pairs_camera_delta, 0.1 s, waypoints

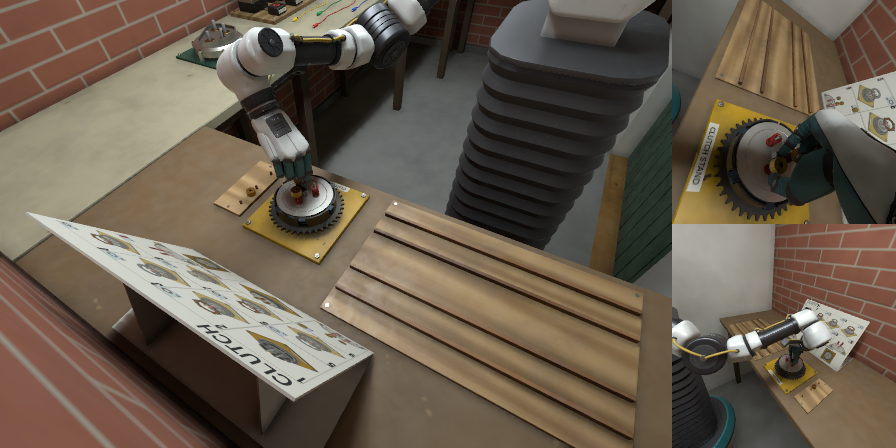R -77 -98 708, 6 64 77, 62 58 -53, 13, tips 15 27 124, 15 66 125, 7 43 74, -10 40 66, -21 39 59. Base. Camera 558, -6 -64 -76

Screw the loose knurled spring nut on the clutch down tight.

position x=+0 y=+0 z=+1 rotation rx=+0.2 ry=+0.2 rz=+0.3 grip=-1 thumb thumb_x=+1 thumb_y=+1 thumb_z=+0 index index_x=+1 index_y=+0 index_z=+0 middle middle_x=+0 middle_y=+0 middle_z=+0 ring ring_x=+0 ring_y=+0 ring_z=+0 little little_x=-1 little_y=+0 little_z=-1 | base forward=+0 left=+0 turn_left=+0.0
